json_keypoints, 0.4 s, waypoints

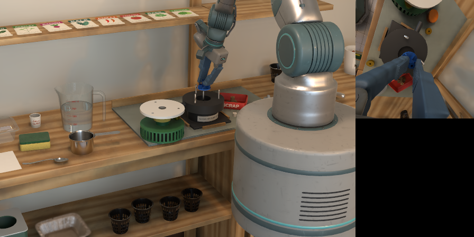R 652 130 155, 27 15 -95, 83 47 31, 14. Base. Camera -1252 515 867, 90 -14 -41, -15 -99 2
{"arm": {"points": [619.5, 111.2, 268.9, 637.5, 121.7, 149.5, 666.0, 137.8, 160.2]}, "base": [0.0, 0.0, 0.000]}

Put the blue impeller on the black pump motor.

{"arm": {"points": [617.6, 111.9, 265.5, 639.7, 124.4, 147.3, 663.4, 137.8, 156.7]}, "base": [0.1, 0.0, 0.000]}
